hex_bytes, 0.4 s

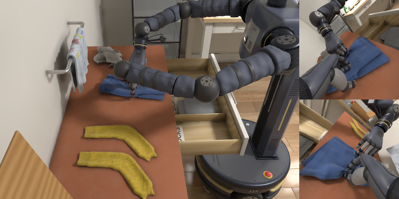R -40 783 1126, -1 100 -1, -19 -1 -98, 0, tips 17 40 123, 21 55 125, 8 51 126, -12 48 122, -28 50 109. L -66 768 1007, 1 100 9, -13 9 -99, 44, tips 15 -17 124, 21 -76 126, 4 -75 126, -13 -75 122, -27 -78 109. Base. Camera 1550, 0 63 77, 100 0 0

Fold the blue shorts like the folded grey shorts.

800800800800800800FFF8008008008008008008008008008008008008008008007F28777F08A97F38048A8800800800800800800800800800800800800800800800800800800
